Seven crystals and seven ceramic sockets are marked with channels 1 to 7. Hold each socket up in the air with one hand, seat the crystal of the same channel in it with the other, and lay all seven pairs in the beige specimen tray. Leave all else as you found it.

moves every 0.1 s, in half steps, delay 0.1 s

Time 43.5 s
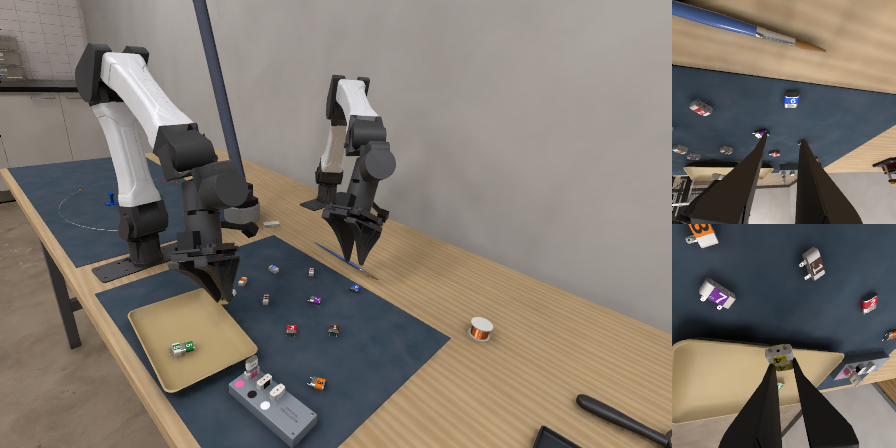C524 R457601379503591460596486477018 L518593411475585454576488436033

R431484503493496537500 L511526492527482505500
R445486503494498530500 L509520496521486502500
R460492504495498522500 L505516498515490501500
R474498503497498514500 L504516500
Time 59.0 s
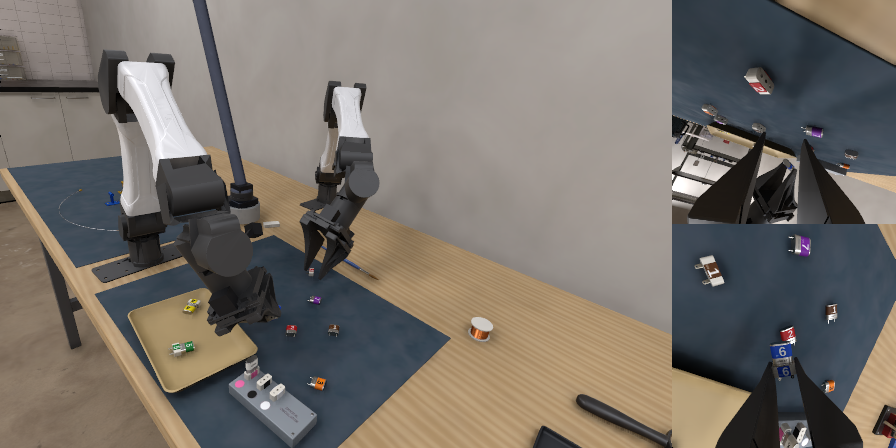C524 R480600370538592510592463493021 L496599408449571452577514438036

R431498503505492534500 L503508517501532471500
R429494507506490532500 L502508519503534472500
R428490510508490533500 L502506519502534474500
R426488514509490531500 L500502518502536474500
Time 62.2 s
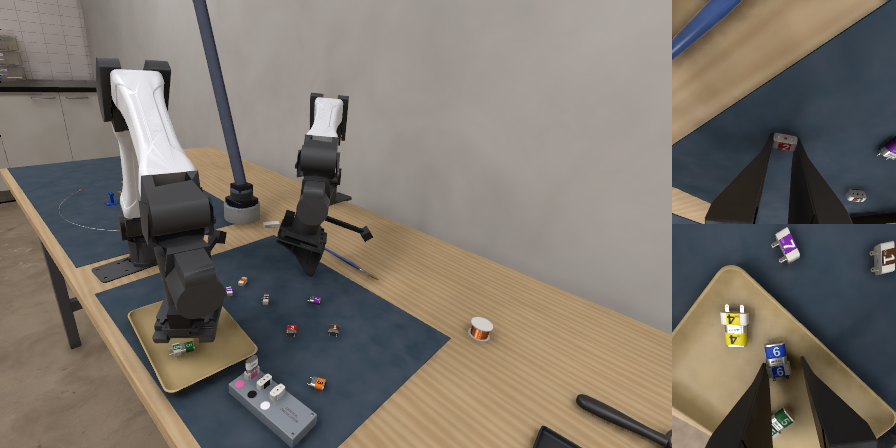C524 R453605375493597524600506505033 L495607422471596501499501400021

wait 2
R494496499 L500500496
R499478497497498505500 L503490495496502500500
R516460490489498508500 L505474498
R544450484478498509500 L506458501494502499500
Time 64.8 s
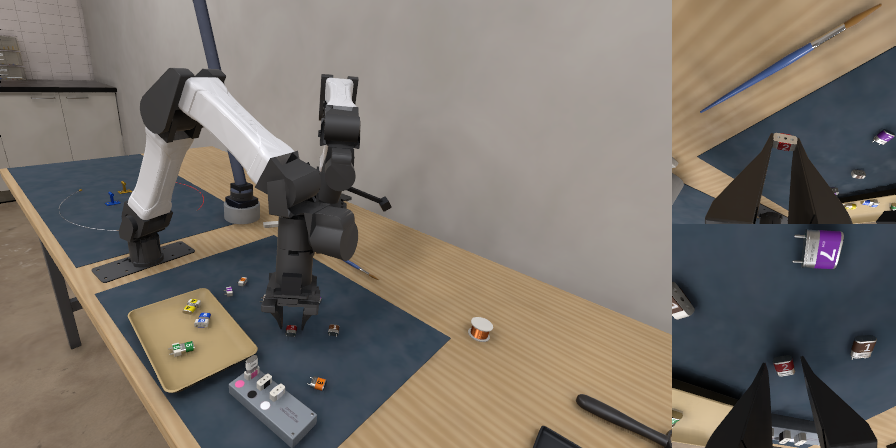C524 R488608373489597479599511499033 L505593432471596501499501400021

R499504497
R499504497500502500467
hold
hold
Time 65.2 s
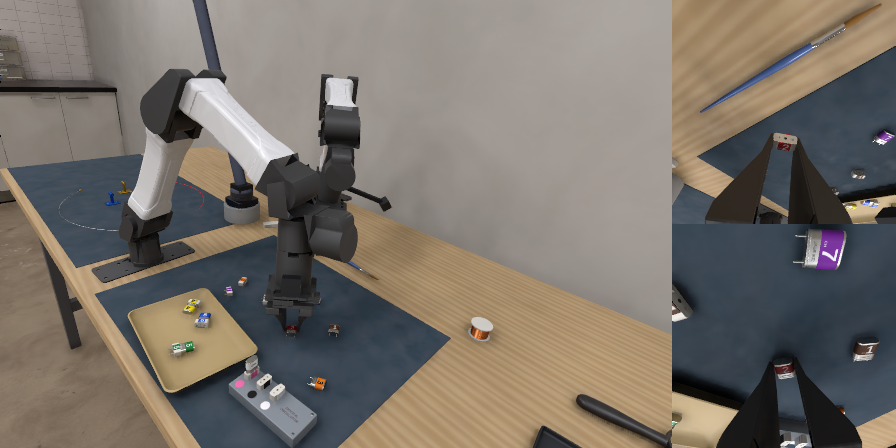C524 R488608373489597479599511498018 L505593432471596501499501400021

hold
R499500497 L501500498500500500500
R500488500499500497500 L504502493497494501500
R500472500497496492500 L506504483494486504500
R501462503496492485500 L508508471490476506500
R504460506497490479500 L508510462488468510500
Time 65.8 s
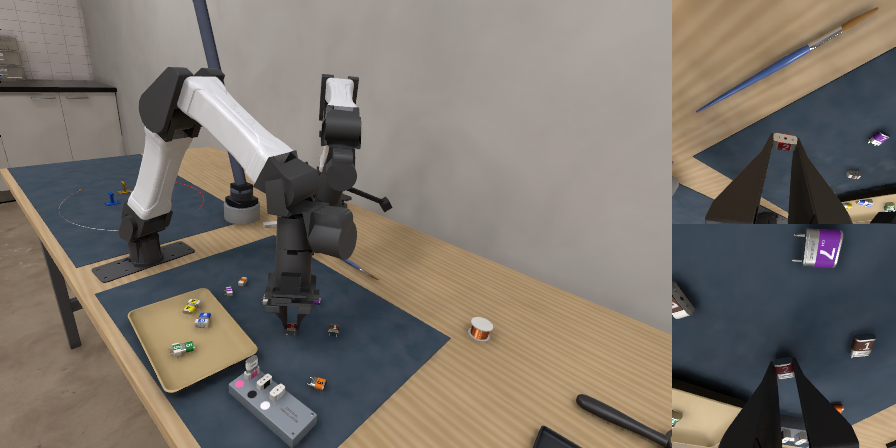C524 R488606373491597478600509499018 L506593431470595498503499400021

R504462509498488472500 L509512455487464513500
R504464511499484470500 L507512454486462515500
R504466511498484468500 L509510451485462517500
R502468510498484468500 L512506450486462520500
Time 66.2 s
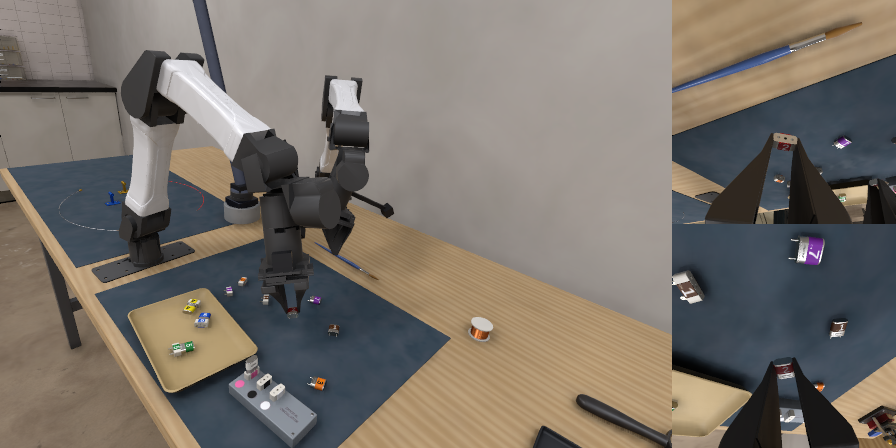C524 R489599374511597477599490508018 L508595422465592481528491404021

R502472510497484467500 L510502449485462521500
R504476511497482467500 L508502448486464522500
R506476510498482468500 L506500447487466525500
R506476510498484468500 L505498446486466527500
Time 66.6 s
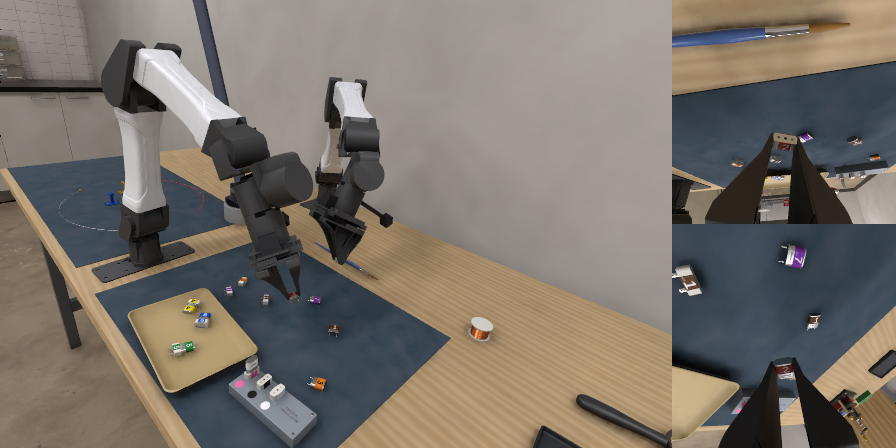C524 R490594376534591477594470518018 L510595413460584464551488415021

R505478512498484468500 L503494445486468529500
R504478513497484467500 L502492447487470529500
R505478512497482467500 L501488449489470530500
R505478512497482467500 L501484449488472532500
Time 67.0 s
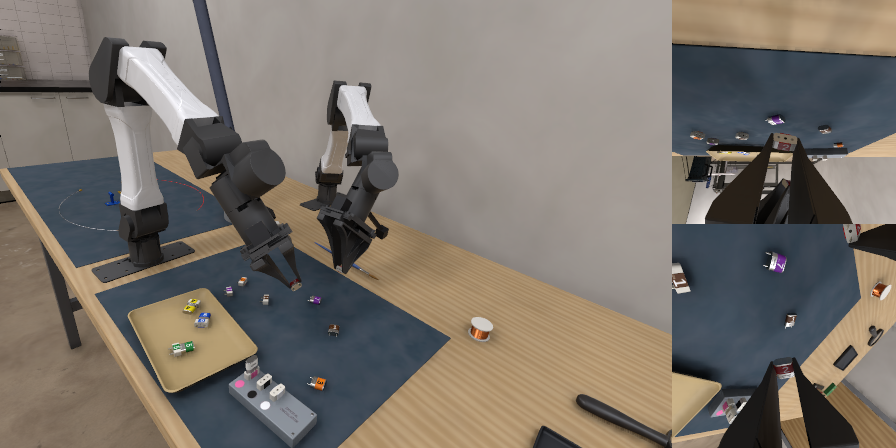C524 R490590378552583480585454526018 L510594404456574450568491427021

R505480512497482467500 L500480446487474534500
R505478512498484468500 L498480445488476537500
R505478512498484468500 L498478450490478538500
R505480512497484465500 L498474452489480539500
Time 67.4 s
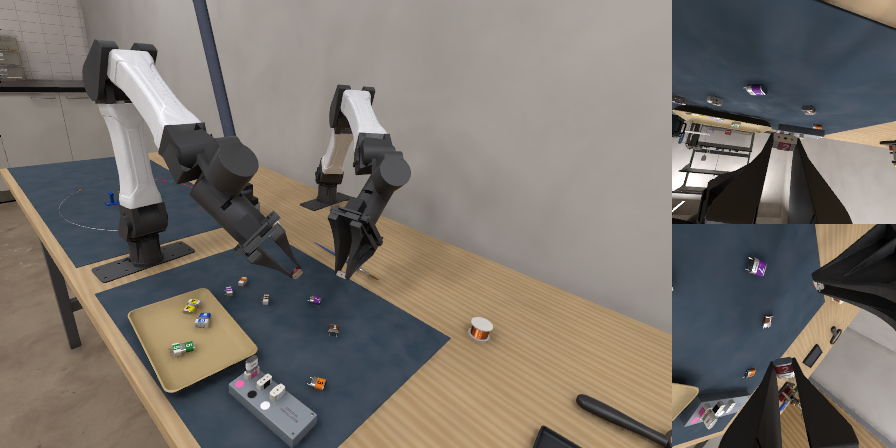C524 R492586380572568486568436536018 L511590393451558435582504442021

R505482512497482465500 L498468452489484539500
R506480510497482467500 L498466454489486539500
R506480510497484467500 L498462456490488542500
R506480510497484467500 L493460461490490542500
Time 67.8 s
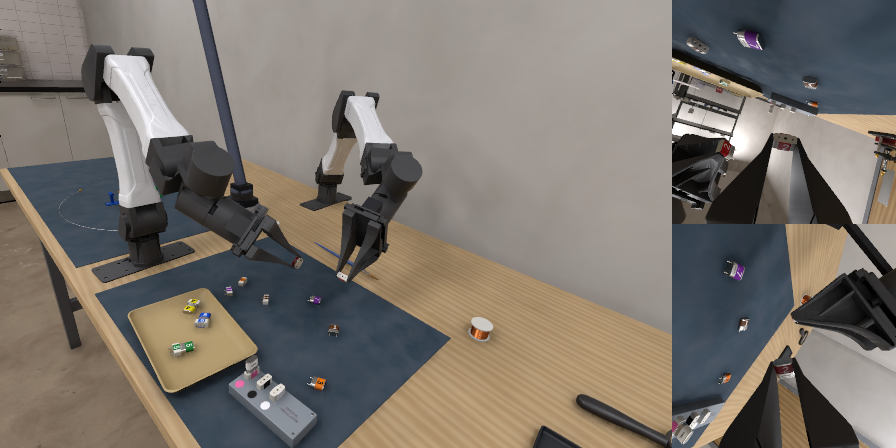C524 R493583382586551493549424543018 L510585385447540426584522451021

R508480511497484467500 L491456464491494545500
R508480511497484467500 L493454470492496543500
R508482511498484468500 L493454474494500544500
R509484509497484470500 L492452480494502544500
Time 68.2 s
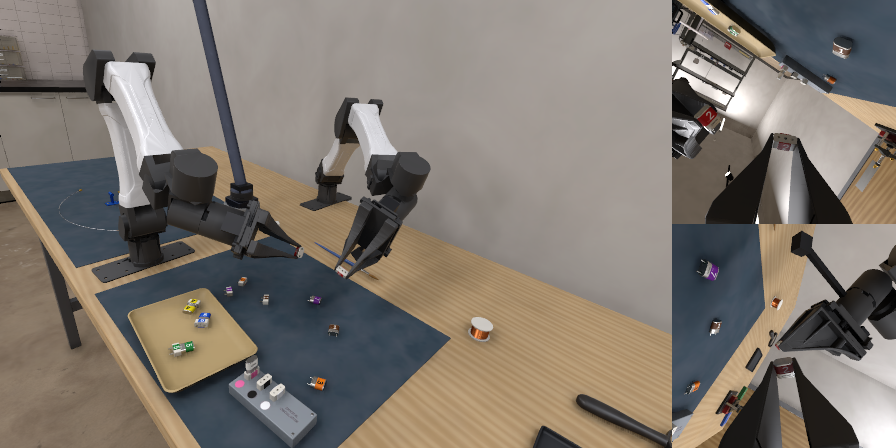C524 R494580384595532501527417549018 L509577378442520421578542453021

R509484509498486472500 L489452486494506544500
R507486508499488475500 L488454492494510542500
R506486505499490479500 L487456498497514541500
R507488504498490481500 L486458502498518539500
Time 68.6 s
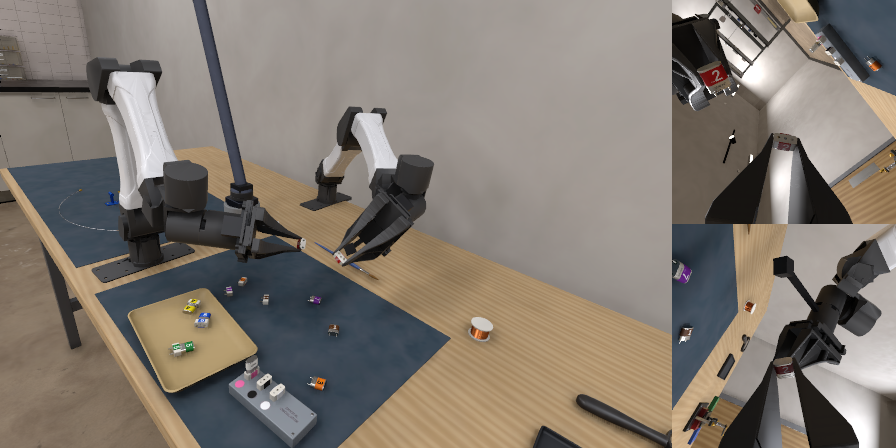C524 R495577385598517508511415551018 L508569375437503423564558450021

R508488502499492484500 L485462508501520538500
R507490504499492484500 L481470515502524537500
R507490504498492486500 L477478524503526533500
R508492502498492486500 L471486530505528530500
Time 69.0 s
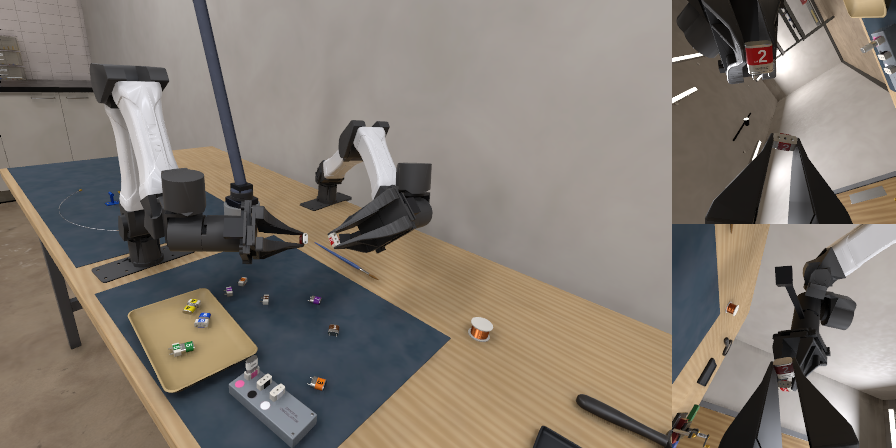C524 R497575385599506514498415552018 L504561377429483432537573443021

R509490500499494488500 L469498531506526523500
R512490499498496490500 L468508528506522514500
R511490496499498493500 L472510520504514506500
R511492496500498496500 L481508511501508503500
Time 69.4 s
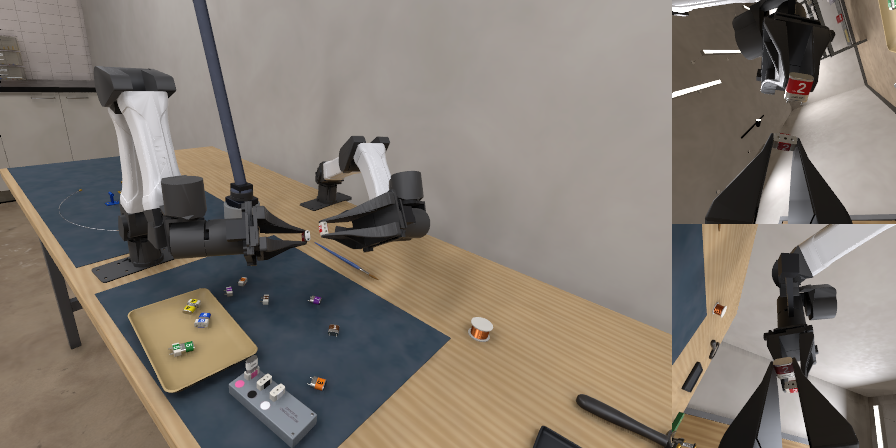C524 R499574385599500517490416553018 L499560382422475442518579442021

R507494499 L490508506
R504496500499498497500
L496506503
hold
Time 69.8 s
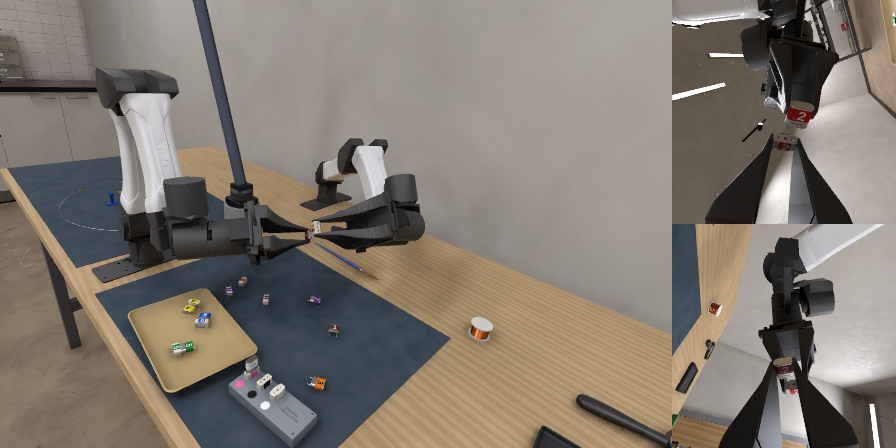C524 R500573385598498518489416552018 L497560382421475444517579441021

R500496500
R500492500497500501500
R501486498496500500500
R501484494
